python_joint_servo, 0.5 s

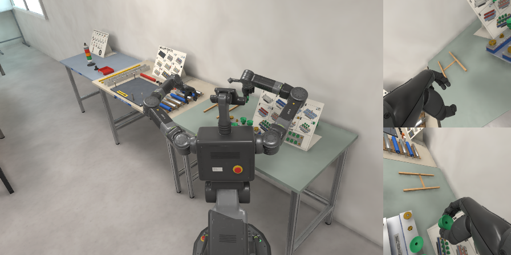R joints 118 34 -84 100 77 -93 69, 525 -114 1097, -1 -1 -100, 100 -8 -1, 24, tips 15 26 124, 24 65 125, 6 65 125, -10 43 56, -22 42 51. L joints 122 44 -111 67 125 -61 -28, 621 260 1041, 0 -1 -100, -70 71 -1, 47, tips 15 -16 124, 24 -77 125, 6 -77 125, -10 -41 66, -22 -40 59. Torso joints 227. Base. Camera -1227 -77 2066, 82 16 -55, 12 -99 -11
right.servo_j([2.060, 0.587, -1.460, 1.743, 1.335, -1.620, 1.200])
right.gripper.move(0.024)
right.move_thumb(0.015, 0.026, 0.124)
right.move_index(0.024, 0.065, 0.125)
right.move_middle(0.006, 0.065, 0.125)
right.move_ring(-0.010, 0.043, 0.056)
right.move_little(-0.022, 0.042, 0.051)
left.servo_j([2.129, 0.760, -1.943, 1.172, 2.185, -1.065, -0.492])
left.gripper.move(0.047)
left.move_thumb(0.015, -0.016, 0.124)
left.move_index(0.024, -0.077, 0.125)
left.move_middle(0.006, -0.077, 0.125)
left.move_ring(-0.010, -0.041, 0.066)
left.move_little(-0.022, -0.040, 0.059)
torso.move(0.227)
base.move(0.000, 0.000, 0.000)

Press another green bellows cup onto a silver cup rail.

right.servo_j([1.922, 0.499, -1.544, 1.869, 1.189, -1.535, 1.393])
right.gripper.move(0.010)
right.move_thumb(0.016, 0.033, 0.122)
right.move_index(0.023, 0.061, 0.125)
right.move_middle(0.005, 0.062, 0.123)
right.move_ring(-0.010, 0.042, 0.056)
right.move_little(-0.021, 0.041, 0.052)
left.servo_j([2.132, 0.761, -1.943, 1.174, 2.185, -1.066, -0.491])
left.move_thumb(0.016, -0.016, 0.124)
left.move_index(0.024, -0.078, 0.125)
left.move_little(-0.022, -0.040, 0.060)
